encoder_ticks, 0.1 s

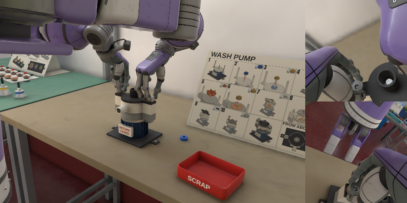R joints 93 11 -93 47 117 -104 -126, 470 -63 156, 0 1 -100, -96 28 1, 15, tips 17 32 124, 25 60 125, 7 64 125, -10 43 56. L joints 80 30 -83 111 34 -98 96, 468 62 155, 0 -1 -100, -94 -34 0, 17, tips 17 -32 124, 24 -63 125, 6 -64 125, -10 -42 56. Torso joints 521. Base. Camera -167 -525 416, 77 55 -33, 59 -81 3
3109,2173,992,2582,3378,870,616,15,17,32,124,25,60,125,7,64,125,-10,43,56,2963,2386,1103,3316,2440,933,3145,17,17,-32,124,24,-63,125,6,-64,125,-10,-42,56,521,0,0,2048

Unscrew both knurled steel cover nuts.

3110,2164,990,2576,3378,868,619,1,14,55,115,22,47,120,6,53,120,-10,43,56,2964,2392,1103,3316,2442,933,3139,2,18,-54,115,22,-50,120,5,-54,121,-10,-43,56,521,0,0,2048
